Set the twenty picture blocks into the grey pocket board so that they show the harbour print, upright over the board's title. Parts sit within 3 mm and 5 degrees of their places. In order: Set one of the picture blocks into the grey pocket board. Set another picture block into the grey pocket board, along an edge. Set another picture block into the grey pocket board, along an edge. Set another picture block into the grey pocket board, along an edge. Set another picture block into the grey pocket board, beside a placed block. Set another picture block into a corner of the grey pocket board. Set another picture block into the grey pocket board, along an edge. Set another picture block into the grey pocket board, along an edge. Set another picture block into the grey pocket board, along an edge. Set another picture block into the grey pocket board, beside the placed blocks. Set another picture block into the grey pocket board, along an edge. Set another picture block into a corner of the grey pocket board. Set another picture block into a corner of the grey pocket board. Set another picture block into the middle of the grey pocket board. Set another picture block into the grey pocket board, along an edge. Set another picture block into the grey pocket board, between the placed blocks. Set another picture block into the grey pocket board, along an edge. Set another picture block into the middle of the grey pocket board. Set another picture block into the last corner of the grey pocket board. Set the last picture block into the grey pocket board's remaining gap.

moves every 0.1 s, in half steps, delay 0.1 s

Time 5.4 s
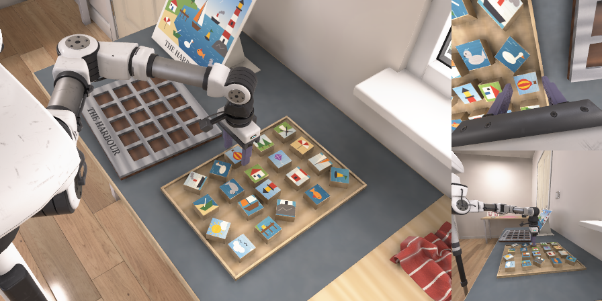C550 R516740446500600501440500580061e426678459

hold
hold
R500500500500500500473
hold
hold
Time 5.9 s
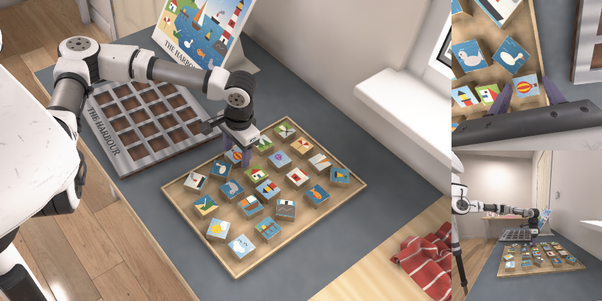C550 R516742445500600501440500580061e426679459

hold
hold
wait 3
R500486500
R500472500
